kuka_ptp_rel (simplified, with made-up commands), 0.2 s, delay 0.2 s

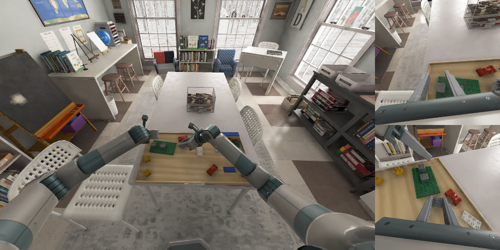R joints 32 20 -40 98 -138 68 -9, 671 -24 54, 42 52 -75, 78 -62 0, 30. L joints 47 32 -62 104 -161 77 60, 726 166 90, 67 -1 -74, -1 -100 0, 48. Torso joints 717. Base. Camera 138 -7 712, 73 -7 -68, -9 -100 0

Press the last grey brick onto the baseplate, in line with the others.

R: PTP_REL {A1 2.94, A2 -1.37, A3 -1.76, A4 -4.84, A5 6.15, A6 0.74, A7 -8.70}
R: GRIP(20.4)
L: PTP_REL {A1 0.05, A2 -0.06, A3 0.04, A4 -0.52, A5 0.04, A6 -0.42, A7 -0.17}
